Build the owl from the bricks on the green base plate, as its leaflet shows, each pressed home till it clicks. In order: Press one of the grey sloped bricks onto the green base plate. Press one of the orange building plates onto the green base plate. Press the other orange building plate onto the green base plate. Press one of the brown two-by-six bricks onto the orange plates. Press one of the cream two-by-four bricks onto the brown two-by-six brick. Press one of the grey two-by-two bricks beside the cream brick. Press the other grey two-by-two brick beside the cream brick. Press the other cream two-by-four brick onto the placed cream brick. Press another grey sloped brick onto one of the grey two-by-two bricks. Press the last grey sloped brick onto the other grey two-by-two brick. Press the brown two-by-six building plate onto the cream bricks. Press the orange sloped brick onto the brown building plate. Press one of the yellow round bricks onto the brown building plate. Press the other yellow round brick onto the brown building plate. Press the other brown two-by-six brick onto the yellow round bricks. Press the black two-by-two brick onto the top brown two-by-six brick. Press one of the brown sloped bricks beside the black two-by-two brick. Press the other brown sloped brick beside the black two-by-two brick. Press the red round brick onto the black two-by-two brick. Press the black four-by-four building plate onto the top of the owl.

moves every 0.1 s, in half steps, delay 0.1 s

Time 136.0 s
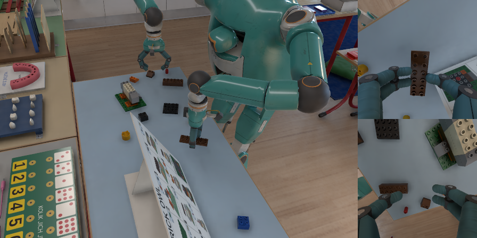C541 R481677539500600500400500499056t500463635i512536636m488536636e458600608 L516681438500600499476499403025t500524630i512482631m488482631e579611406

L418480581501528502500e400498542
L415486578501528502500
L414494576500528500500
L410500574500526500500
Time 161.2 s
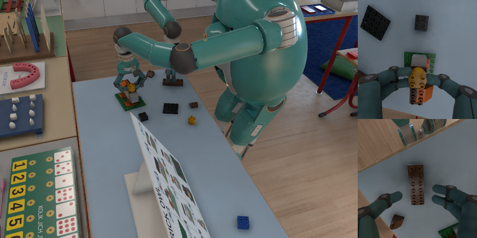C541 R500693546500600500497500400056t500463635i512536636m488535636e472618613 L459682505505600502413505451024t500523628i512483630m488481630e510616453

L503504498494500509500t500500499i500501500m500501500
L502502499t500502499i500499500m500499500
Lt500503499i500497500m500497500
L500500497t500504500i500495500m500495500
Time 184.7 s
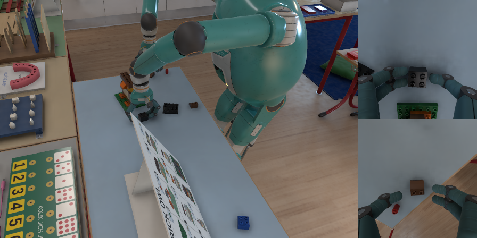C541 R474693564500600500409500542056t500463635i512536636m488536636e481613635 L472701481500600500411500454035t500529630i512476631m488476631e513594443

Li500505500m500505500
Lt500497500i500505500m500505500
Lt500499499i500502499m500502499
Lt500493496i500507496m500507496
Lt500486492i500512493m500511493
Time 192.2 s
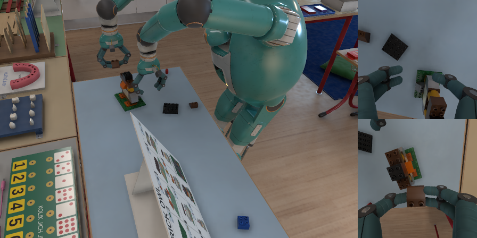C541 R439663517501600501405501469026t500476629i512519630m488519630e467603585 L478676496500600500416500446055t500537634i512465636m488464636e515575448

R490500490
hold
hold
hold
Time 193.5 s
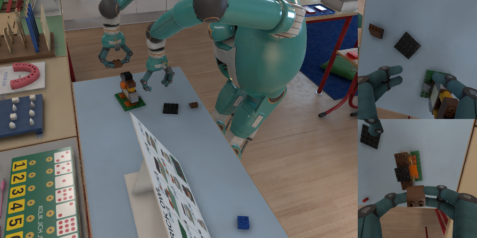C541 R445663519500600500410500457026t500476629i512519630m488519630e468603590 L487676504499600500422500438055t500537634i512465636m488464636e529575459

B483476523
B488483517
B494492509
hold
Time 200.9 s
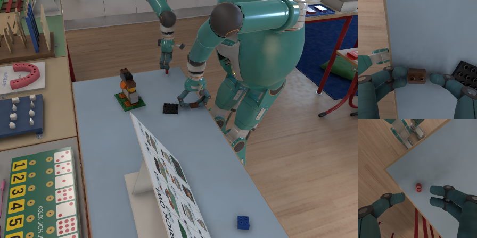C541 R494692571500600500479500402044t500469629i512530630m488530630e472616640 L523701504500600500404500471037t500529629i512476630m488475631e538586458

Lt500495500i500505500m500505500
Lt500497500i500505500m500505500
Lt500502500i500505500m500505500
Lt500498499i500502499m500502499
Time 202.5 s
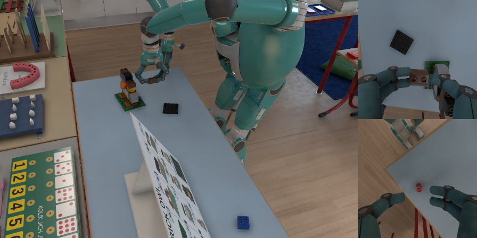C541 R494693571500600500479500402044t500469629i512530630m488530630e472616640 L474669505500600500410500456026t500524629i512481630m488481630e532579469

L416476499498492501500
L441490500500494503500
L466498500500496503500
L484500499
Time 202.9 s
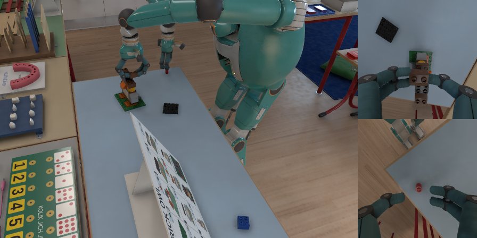C541 R494693571500600500479500402044t500469629i512530630m488530630e472616640 L460666505500600500413500452026t500524629i512481630m488481630e527585478

hold
L499500498
hold
L499502498
L499508498
L499514496498500501500
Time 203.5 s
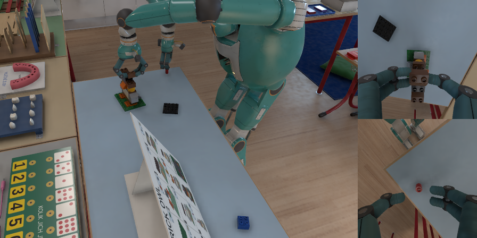C541 R494693571500600500479500402044t500469629i512530630m488530630e472616640 L459666504499600500413499451026t500524629i512481630m488481630e526586479

L499520496
L499524498
L498518501
L498508501
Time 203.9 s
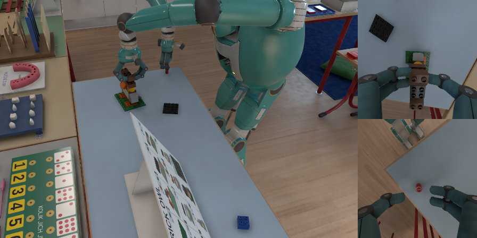C541 R494693571500600500479500402044t500469629i512530630m488530630e472616640 L459670504499600499413498451026t500524629i512481630m488481630e526588479

hold
L500502500
hold
hold
L498502501499498498500
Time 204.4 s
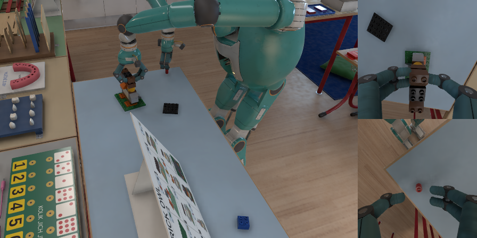C541 R494693571500600500479500402044t500469629i512530630m488530630e472616640 L459671504498600499413498451026t500524629i512481630m488481630e526588479

L497502502497496500500
L500504503
L500504503
hold
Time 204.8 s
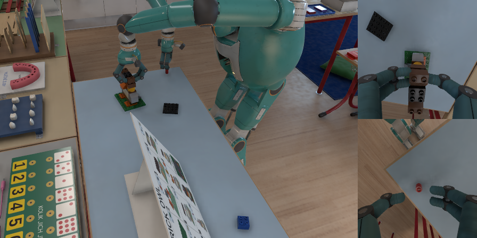C541 R494693571500600500479500402044t500469629i512530630m488530630e472616640 L459672504499600498413498450026t500524629i512481630m488481630e525589480

L500506500
L500514500
L503522500
L503528500
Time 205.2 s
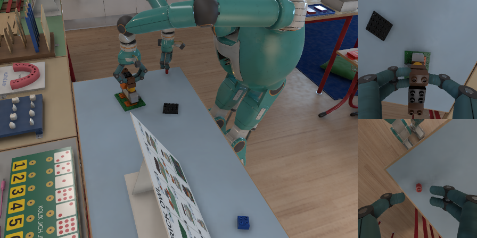C541 R495692571500600500479500402044t500469629i512530630m488530630e472616640 L459672505498600498413497450026t500524629i512481629m488481629e525589480

L503532500
L502532499503500493500
L502530499506500488500
L503526500505500489500
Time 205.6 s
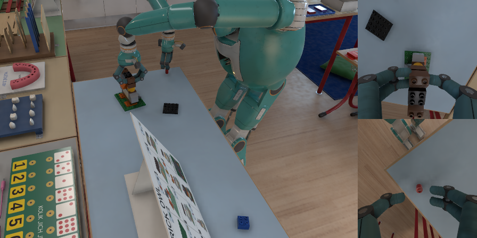C541 R495693571500600500479500402044t500469629i512530630m488530630e472616640 L459673505501600500414501450025t500524626i512482628m488481628e525592481

hold
hold
L503508500498500504500
L501494502494500509500
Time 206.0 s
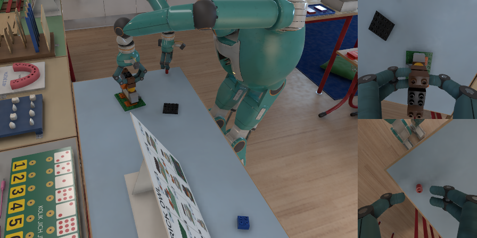C541 R495693571500600500479500402044t500469629i512530630m488530630e472616640 L459673505501600500414501450025t500524627i512482628m488481628e525591481

L501494502495500506500
hold
L500500500
L498504501
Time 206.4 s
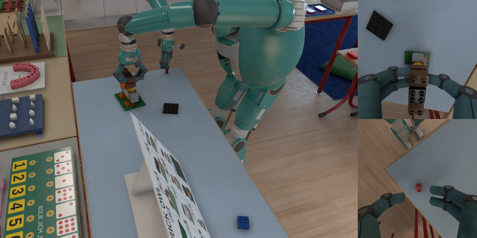C541 R494692571500600500479500402044t500469629i512530630m488530630e472616640 L459672505498600498414498450025t500523628i512481630m488481630e525589480

L500506500
L500508500
L500514500
L503520500
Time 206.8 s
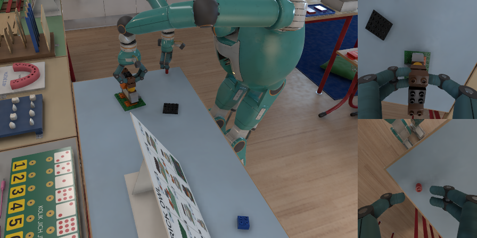C541 R494692571500600500479500402044t500469629i512530630m488530630e472616640 L459673505498600498414498450025t500523628i512481629m488481629e525590480

L503526500
L504530499
L504528499503500493500
L502528499505500487500
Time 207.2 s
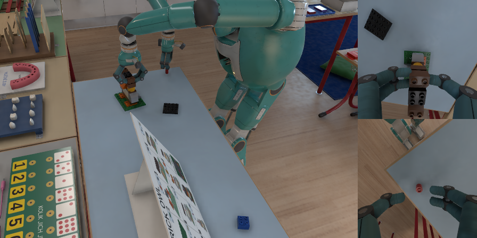C541 R495693571500600500479500402044t500469629i512530630m488530630e472616640 L459673505499600499414499449025t500524627i512482628m488482628e525591481

L503528500505500489500
hold
L504526499
hold
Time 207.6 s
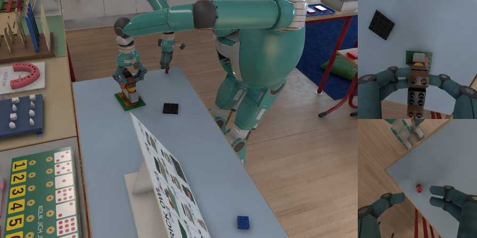C541 R495693571500600500479500402044t500469629i512530630m488530630e472616640 L459673505503600501414503449025t500523626i512482628m488481628e524593482

L503524500
L503510500497500502500
L501496502493500507500e505470497
L500494500495502506500
hold
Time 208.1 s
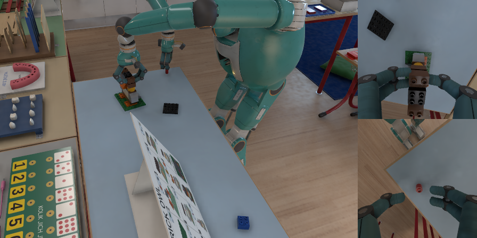C541 R494693571500600500479500402044t500469629i512530630m488530630e472616640 L459673505499600498414499450025t500524628i512481629m488481629e525589481

L500500500
L498504501
L500506500
R500502500 L500506500
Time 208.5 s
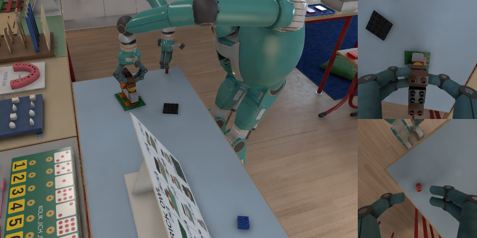C541 R494692571500600500479500402044t500469629i512530630m488530630e472616640 L459672505499600498413498450025t500523628i512481630m488481630e525589481

L498506501
L498506504
L500506500
L504506495
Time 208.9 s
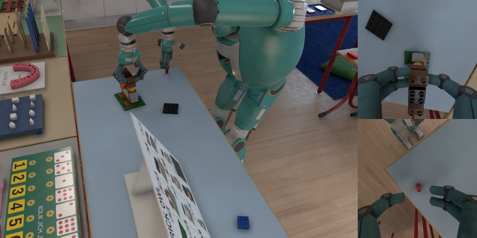C541 R494692571500600500479500402044t500469629i512530630m488530630e472616640 L458672505499600498413498450025t500523628i512481630m488481630e525589481

L502506496
L500506500
L500514500
L503520500
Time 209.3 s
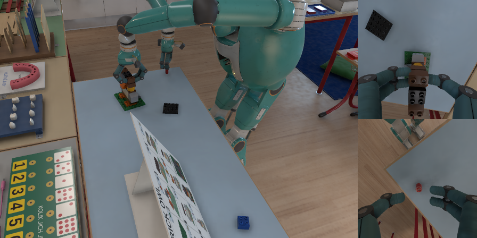C541 R494692571500600500479500402044t500469629i512530630m488530630e472616640 L459673505499600498413498450025t500523628i512481630m488481630e525589481

L503526500
L503530500
L503530500503500493500
L503528500506500488500
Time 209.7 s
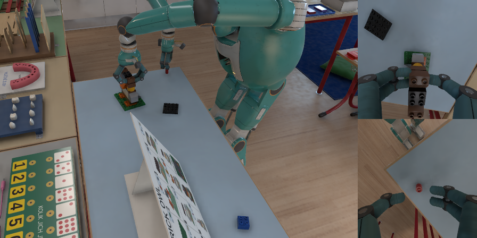C541 R495692571500600500479500402044t500469629i512530630m488530630e472616640 L459673505498600499413498450025t500524627i512482628m488482628e525590481

L503528500505500489500
hold
hold
L503518500
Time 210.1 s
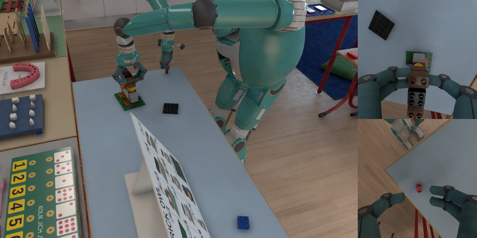C541 R495693571500600500479500402044t500469629i512530630m488530630e472616640 L459673505503600501414503450025t500523626i512481628m488481628e524592482

L503508500
L503502500
L503500500499498498500
L501502502495494503500
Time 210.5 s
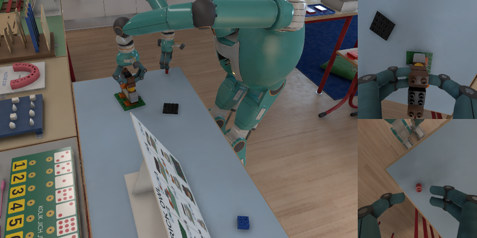C541 R494693571500600500479500402044t500469629i512530630m488530630e472616640 L459673505504600501414504449025t500523627i512481630m488481630e524591482

L498502501493490507500
L497502500495492506500
L497504500497496502500
hold
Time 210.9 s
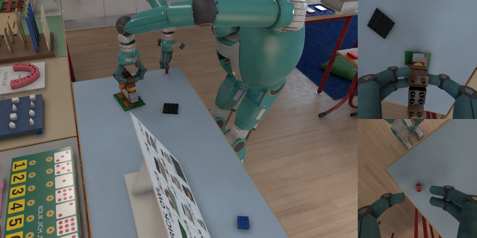C541 R494692571500600500479500402044t500469629i512530630m488530630e472616640 L458673505500600497417498445025t500523627i512481630m488481630e525589482

hold
L497500500498494501500
L496498501500488503500
L496500501500492503500
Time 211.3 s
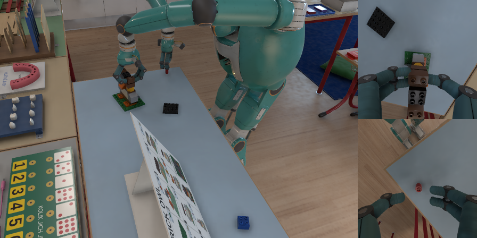C541 R494692571500600500479500402044t500469629i512530630m488530630e472616640 L458673505499600497419497441025t500523628i512481630m488480630e524589482

L497502500
L498506501
L501508502
L501516502
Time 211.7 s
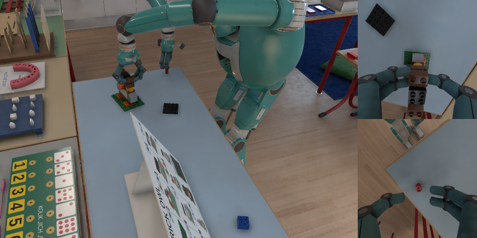C541 R494692571500600500479500402044t500469629i512530630m488530630e472616640 L457673505498600496420496440025t500523628i512481630m488481630e524589483

L503524500
L503526500
L504530499500498497500
L503530500503498490500
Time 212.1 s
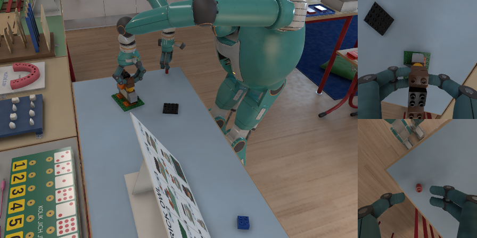C541 R495692571500600500479500402044t500469629i512530630m488530630e472616640 L457674505497600497420496440025t500523627i512481629m488480628e524590483

L503530500506500488500
L503528500506500491500
hold
hold
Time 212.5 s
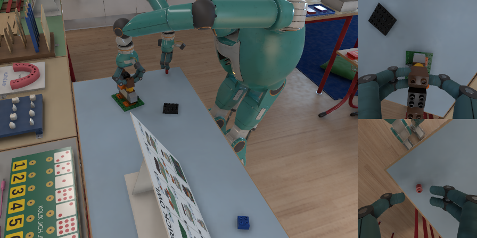C541 R495693571500600500479500402044t500469629i512530630m488530630e472616640 L457674505502600501420502440025t500523626i512481629m488480628e524593484

L506530501494498502500
L506534501492498506500
L506534501497500500500
L504534499503500490500
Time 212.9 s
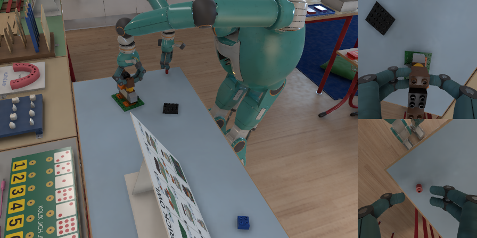C541 R495693571500600500479500402044t500469629i512530630m488530630e472616640 L458674505499600499420498440025t500524626i512482628m488481627e524591483

hold
hold
hold
L503512500496500501500
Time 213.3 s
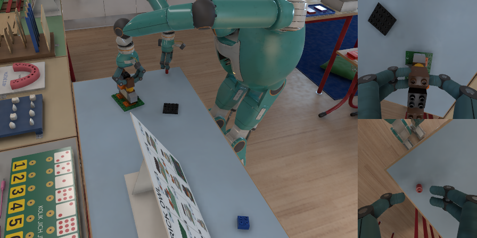C541 R495693571500600500479500402044t500469629i512530630m488530630e472616640 L457674505502600500420501440025t500523625i512481629m488480627e524593483

L498496501492500506500
L497494502
L498496501497498502500
L500500500
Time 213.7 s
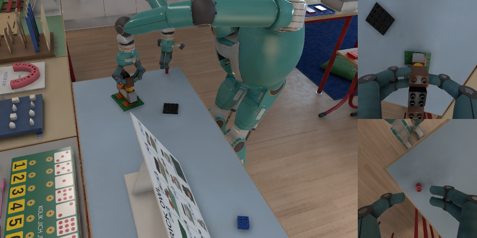C541 R494692571500600500479500402044t500469629i512530630m488530630e472616640 L457673505499600497420497440025t500524628i512481630m488481629e524590483

L499504498
L499506498
L500508500
L501516502
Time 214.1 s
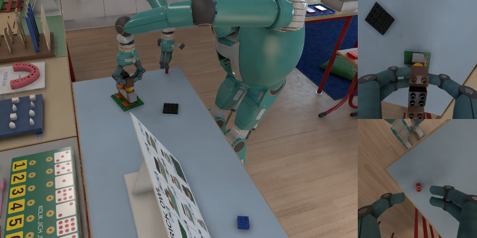C541 R494692571500600500479500402044t500469629i512530630m488530630e472616640 L457673505498600497420497440025t500524628i512481630m488481629e524590483

L504524502
L506532501
L506538501
L506538501503500493500
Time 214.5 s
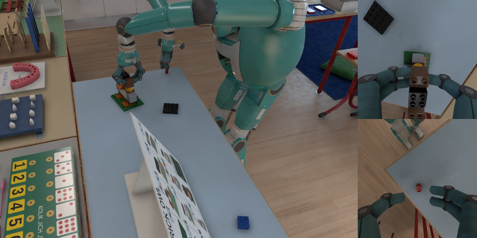C541 R495692571500600500479500402044t500469629i512530630m488530630e472616640 L457674505497600497420496440026t500524626i512481629m488481629e524591483

L506536501506500488500
L506536501505500489500
hold
Lt500485497
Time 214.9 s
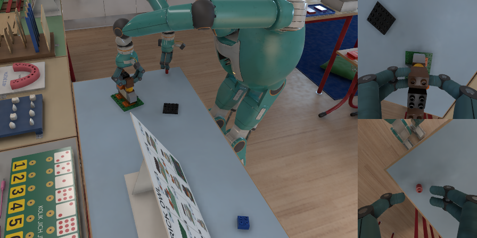C541 R495693571500600500479500402044t500469629i512530630m488530630e472616640 L457675505502600500420501440025t500523625i512481629m488480629e524593484

L507534503499500496500
hold
hold
L504512502497500502500
L501496502492500506500
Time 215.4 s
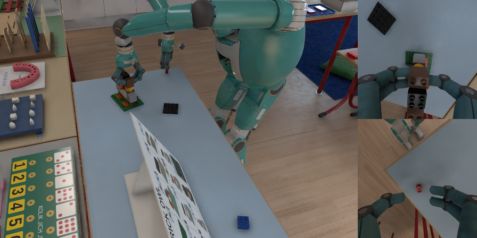C541 R495693571500600500479500402044t500469629i512530630m488530630e472616640 L457674505501600499420501440025t500523625i512481629m488481629e524592484

L500494503493500505500
L497496502t500484494
L498500501
L500504500
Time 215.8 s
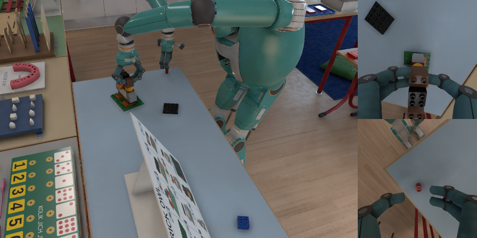C541 R494692571500600500479500402044t500469629i512530630m488530630e472616640 L456673505498600496420496440025t500523628i512481630m488480630e524590484

L500506500t500484492m500515493
L500506500
L498506501
hold
